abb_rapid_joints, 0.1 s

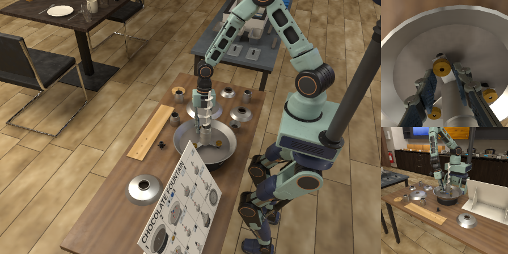R joints 27 45 35 119 -23 30 -92, 419 78 828, -10 22 -97, -92 -40 1, 30. Torso joints 374. Base. Camera 166 1033 1777, 22 -69 -69, -94 -34 4
MoveAbsJ [27.1,45.0,35.1,118.7,-23.1,30.1,-91.8], vmax, fine, tool0;
g_MoveTo 30.2;
Set_torso [374.4];
Set_base [0.0,0.0,0.0];

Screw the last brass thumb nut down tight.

MoveAbsJ [24.6,43.3,31.9,118.5,-25.3,30.8,-90.1], vmax, fine, tool0;
Set_base [-0.1,0.1,0.0];
